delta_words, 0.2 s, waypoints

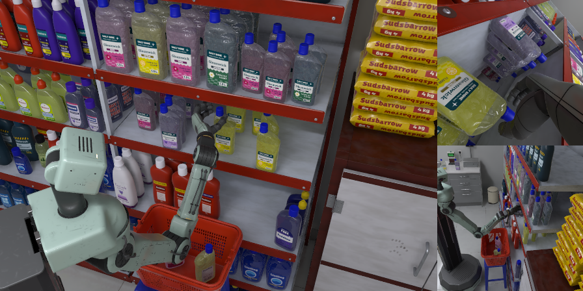R -10 981 1382, 60 -7 80, -80 0 60, 53, tips 19 20 149, 27 92 150, 5 92 150, -16 92 146. Base. Camera 2247, 0 64 77, 100 0 0

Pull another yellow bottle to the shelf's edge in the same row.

R left 20 up 2 near 8 cw 3 close 1t500501499i500499500m500500500r500500500 B500500500
